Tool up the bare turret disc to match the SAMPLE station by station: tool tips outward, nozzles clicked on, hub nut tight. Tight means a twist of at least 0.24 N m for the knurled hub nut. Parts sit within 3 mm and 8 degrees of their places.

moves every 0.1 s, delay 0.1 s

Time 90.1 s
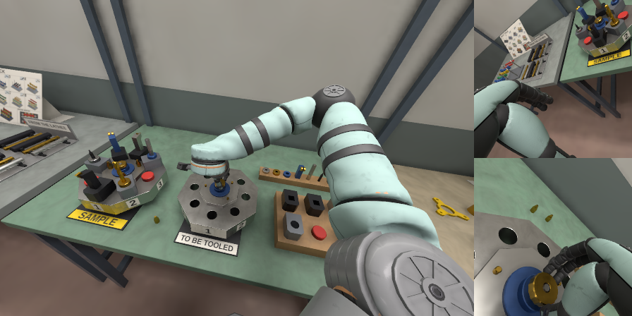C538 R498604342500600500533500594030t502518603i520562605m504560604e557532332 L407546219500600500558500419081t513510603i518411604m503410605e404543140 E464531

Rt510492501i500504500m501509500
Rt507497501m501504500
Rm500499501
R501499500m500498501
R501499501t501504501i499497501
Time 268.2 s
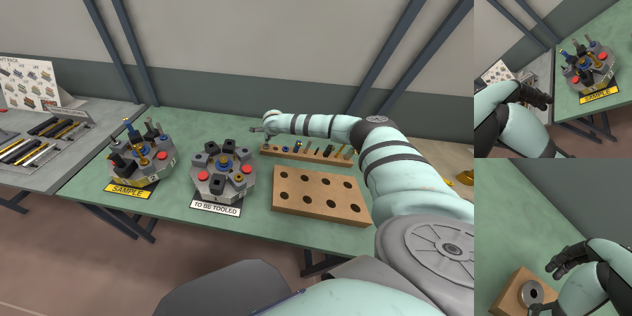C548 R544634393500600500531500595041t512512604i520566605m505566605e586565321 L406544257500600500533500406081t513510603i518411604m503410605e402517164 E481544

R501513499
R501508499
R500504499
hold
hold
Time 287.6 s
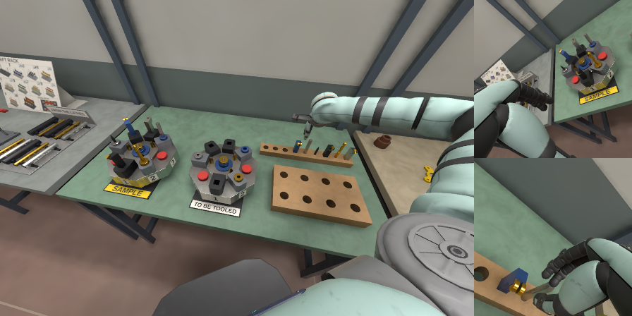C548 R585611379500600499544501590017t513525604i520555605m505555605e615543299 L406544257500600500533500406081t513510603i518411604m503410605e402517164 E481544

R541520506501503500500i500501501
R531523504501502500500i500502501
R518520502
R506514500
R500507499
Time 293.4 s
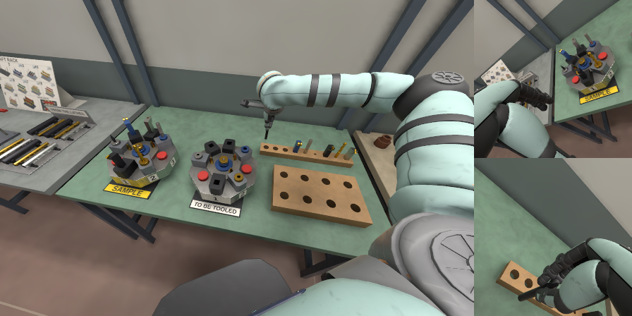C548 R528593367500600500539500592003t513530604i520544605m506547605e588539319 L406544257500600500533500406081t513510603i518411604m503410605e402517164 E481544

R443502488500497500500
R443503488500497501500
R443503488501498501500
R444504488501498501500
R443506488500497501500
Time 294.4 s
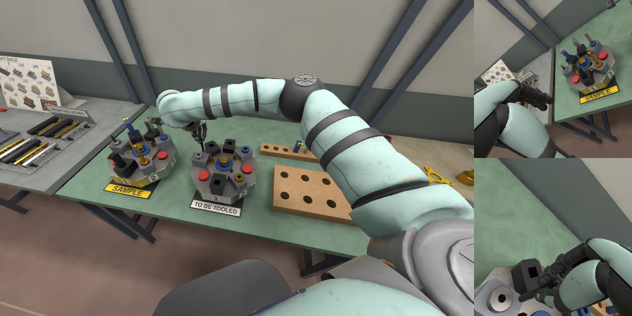C548 R470601356501600500532500595003t513530604i520544605m506547605e536544323 L406544257500600500533500406081t513510603i518411604m503410605e403517164 E481544

R493501498
hold
hold
hold
hold
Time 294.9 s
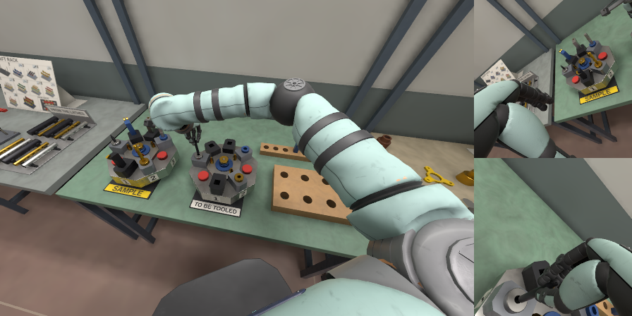C548 R467602356500600499531500595003t513530604i520544605m506547605e533545323 L406544257500600500533500406081t513510603i518411604m503410605e403517164 E481544

R501498499501500500500
R502499499
R502500500500500501500
R503500500500500502500
R503500500501500502500
R502500499500500502500
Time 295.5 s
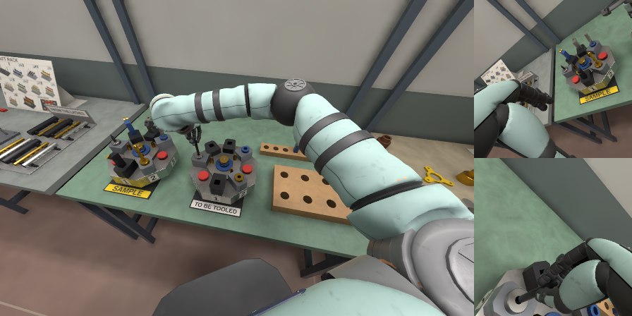C548 R468602356498600501531500595003t513530604i520544605m506547605e535546323 L406544257500600500533500406081t513510603i518411604m503410605e403517164 E481544

R501500499
hold
hold
hold
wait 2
R503499499
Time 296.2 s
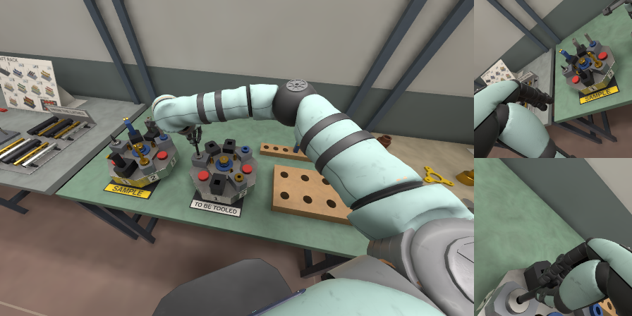C548 R467603356497600500531501595003t513530604i520544605m506547605e535546323 L406544257500600500533500406081t513510603i518411604m503410605e403517164 E481544

hold
R502498500
hold
hold
R501499498
R500501498
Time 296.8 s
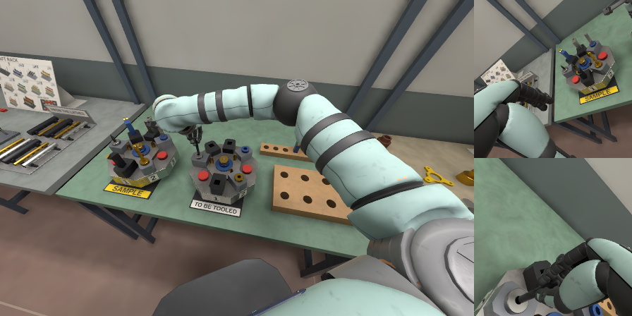C548 R468603356497600500531501595003t513530604i520544605m506547605e535546324 L406544257500600500533500406081t513510603i518411604m503410605e403517164 E481544

R500503499
R501505499
R501503499
hold
hold
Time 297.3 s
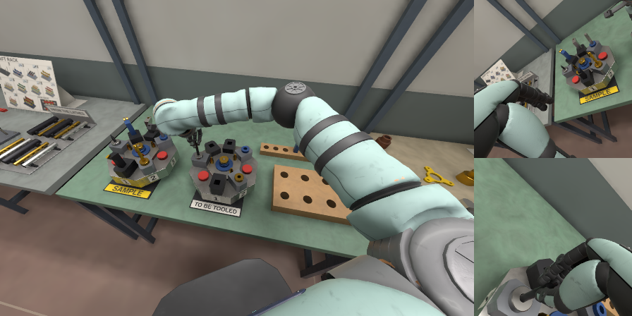C548 R467605356497600500531501595003t513530604i520544605m506547605e535547323 L406544257500600500533500406081t513510603i518411604m503410605e403517164 E481544

R502505499
R502512499
R502516500
R501517500
R501513499
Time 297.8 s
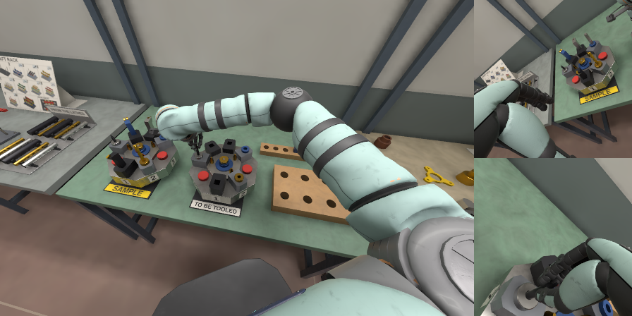C548 R468611356497600500531501595003t513530604i520544605m506547605e534552323 L406544257500600500533500406081t513510603i518411604m503410605e403517164 E481544

R501507499
R501502499
hold
hold
Rt499504499m499498500
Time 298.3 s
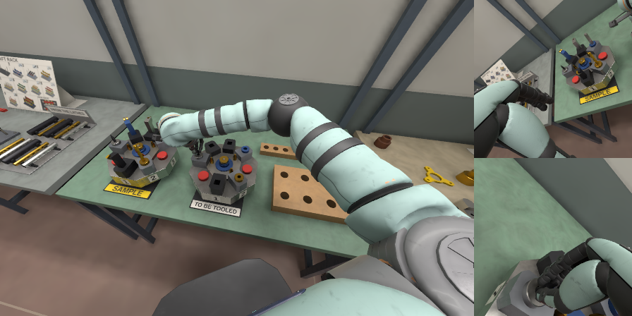C548 R467615356497600500531501595003t513530604i520544605m506547605e534553323 L406544257500600500533500406081t513510603i518411604m503410605e403517164 E481544

Rt500501500i500499500m500499500
Rt500499500i500501500m500501500
Rt500499500i500502500
R502499499t500498500i500503500m500502500
Rt500497500i500503500m500503500
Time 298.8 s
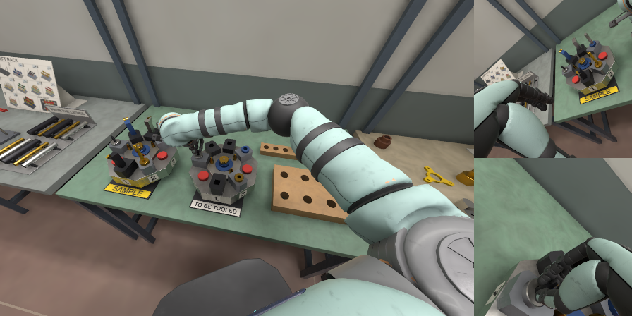C548 R467615356497600500531501595006t513529605i520546605m506548605e534553323 L406544257500600500533500406081t513510603i518411604m503410605e403517164 E481544

Rt500494500i500507500m500506500
Rt500495500i500508500m500506500
Rt500497500m500504500
hold
R501497500
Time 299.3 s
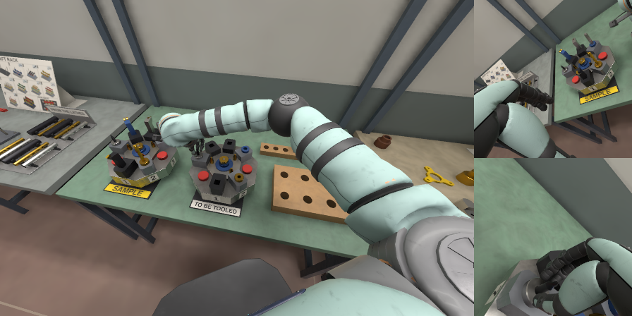C548 R468615356497600500531501595018t513524605i520554605m506555605e534553323 L406544257500600500533500406081t513510603i518411604m503410605e403517164 E481544

R501492500
R503486499
R509478500
R519473503t500498500i500502500m500502500
R534476507t500497500i500503500m500503500
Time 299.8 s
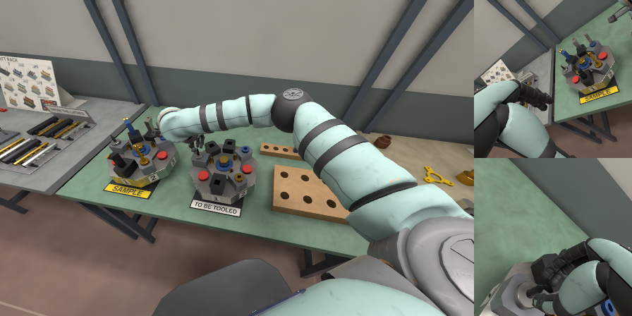C548 R470608356497600500531501595019t513523605i520555605m506555605e539547325 L406544257500600500533500406081t513510603i518411604m503410605e403517164 E481544

R546481510
R553487511500500499500
R556492511
R556496512
R556498512
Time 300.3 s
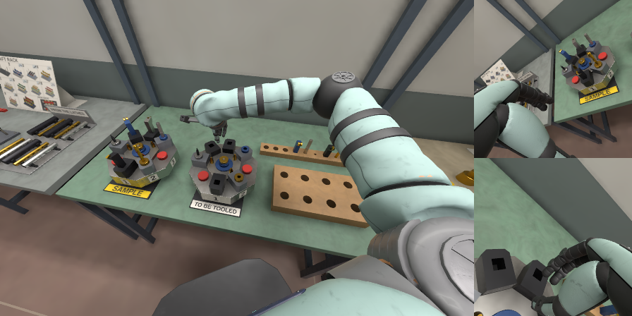C548 R496600362497600501531500595025t512521605i520558605m506558605e566543326 L406544257500600500533500406081t513510603i518411604m503410605e403517164 E481544

R556500511
R556502511499500499500
R556503512
R555503512500500499500
R555504511
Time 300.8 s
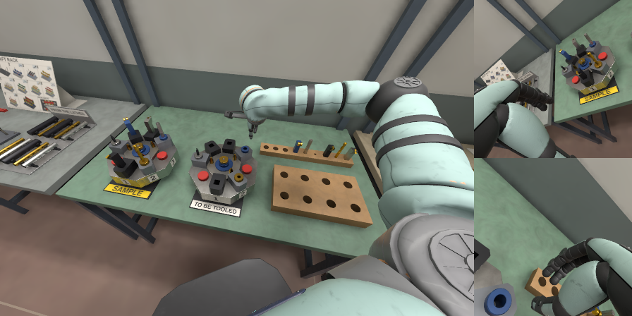C548 R527602369498600500531500595025t512521605i520558605m506558605e591543318 L406544257500600500533500406081t513510603i518411604m503410605e402517164 E481544

R555505511
R554506511
R554507511500501499500
R554508511
R553508511500500499500
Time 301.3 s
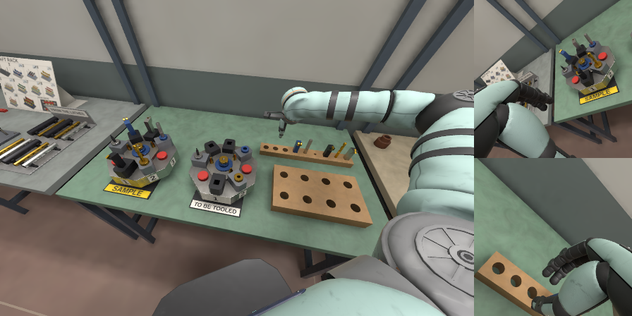C548 R557606376499600500531500595025t512521605i520558605m506558605e608544307 L406544257500600500533500406081t513510603i518411604m503410605e402517164 E481544

R553509511
R552510510
R548511509
R541511508
R528509505
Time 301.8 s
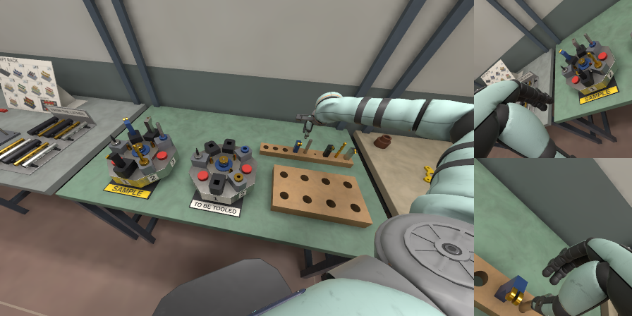C548 R585612382500600500531500595025t512521605i520558605m506558605e615545299 L406544257500600500533500406081t513510603i518411604m503410605e402517164 E481544

R515507502
R506503500
R501499499
hold
hold
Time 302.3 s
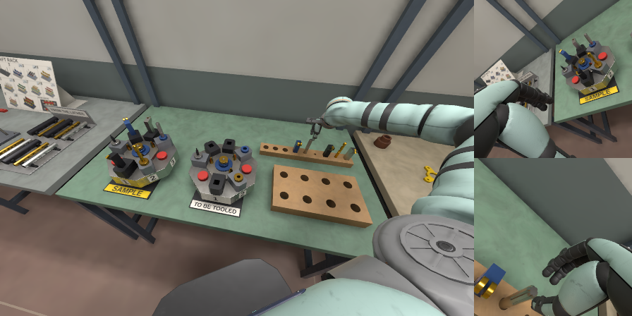C548 R591615384500600500531500595025t512521605i520558605m506558605e616545299 L406544257500600500533500406081t513510603i518411604m503410605e402517164 E481544

hold
hold
R499498499
R498498499
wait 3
R500503498
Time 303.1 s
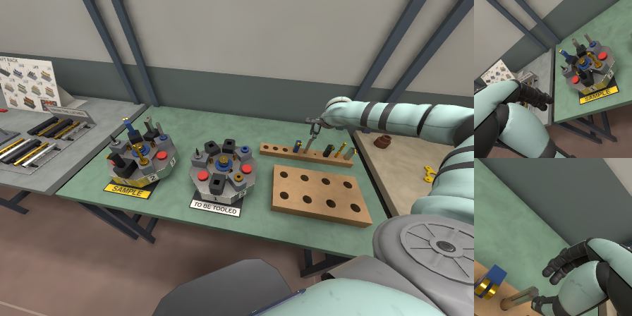C548 R591615384500600500531500595025t512521605i520558605m506558605e616545299 L406544257500600500533500406081t513510603i518411604m503410605e402517164 E481544

R500508498
R500514499e497504504
R499520499e496506506
R499522499
R500520499
